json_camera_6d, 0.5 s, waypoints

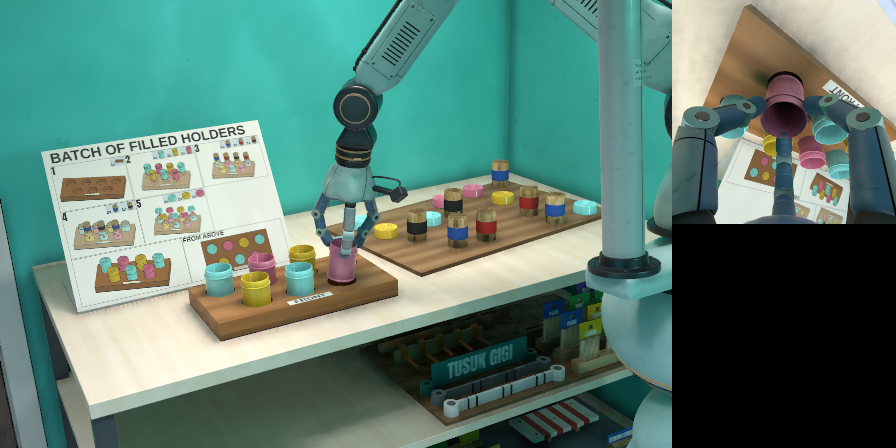R 14 33 1431, -9 91 41, -84 15 -52, 41, tips 0 -28 147, 25 15 146, -25 14 146. Base. Camera 602, -5 -94 -33
{"arm": {"position": [0.014, 0.033, 1.431], "rotation": [0.537, 0.388, -0.749, -0.839, 0.153, -0.522], "gripper": 0.041, "thumb": [0.000, -0.028, 0.147], "index": [0.025, 0.015, 0.146], "middle": [-0.025, 0.014, 0.146]}, "base": [0.000, 0.000, 0.000]}

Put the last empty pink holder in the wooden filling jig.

{"arm": {"position": [0.016, 0.042, 1.434], "rotation": [0.537, 0.384, -0.751, -0.839, 0.153, -0.522], "gripper": 0.026, "thumb": [0.000, -0.017, 0.143], "index": [0.012, 0.006, 0.141], "middle": [-0.012, 0.004, 0.140]}, "base": [0.000, 0.000, 0.000]}
